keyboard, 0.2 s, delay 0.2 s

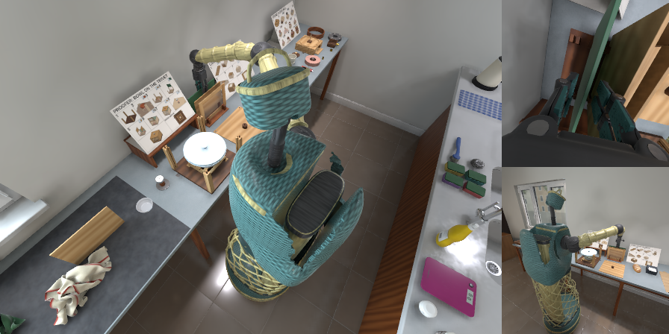R -314 1038 1349, 0 100 0, 84 0 -55, 36. Base. Camera 1237, 2 83 56, 100 -2 0

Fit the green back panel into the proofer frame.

-
